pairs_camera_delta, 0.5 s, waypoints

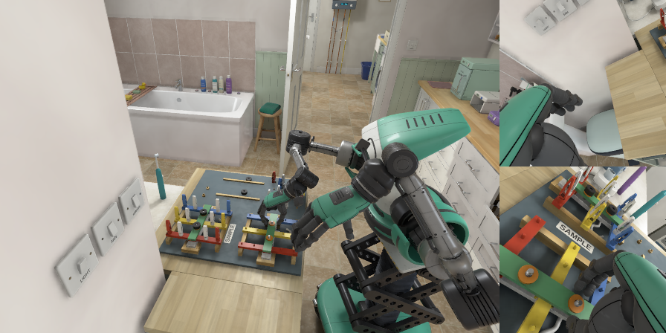R 84 201 1115, 0 85 52, -98 -10 16, 32, tips 15 24 124, 23 71 125, 6 71 125, -10 42 58, -22 41 52. L 155 148 642, -1 85 53, 100 -4 8, 96, tips 15 12 123, 21 -106 124, 4 -106 125, -13 -107 122, -28 -104 102. Base. Camera 831, 1 -85 -53

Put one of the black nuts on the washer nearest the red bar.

R: position x=-8 y=-22 z=+8 rotation rx=+0.0 ry=-2.3 rz=-1.5 grip=+6 thumb thumb_x=+0 thumb_y=-4 thumb_z=+0 index index_x=+0 index_y=+3 index_z=+0 middle middle_x=+0 middle_y=+2 middle_z=+0 ring ring_x=+0 ring_y=-2 ring_z=+7 little little_x=+2 little_y=-2 little_z=+7 | L: position x=+0 y=+0 z=+0 | base forward=+0 left=+0 turn_left=+0.0
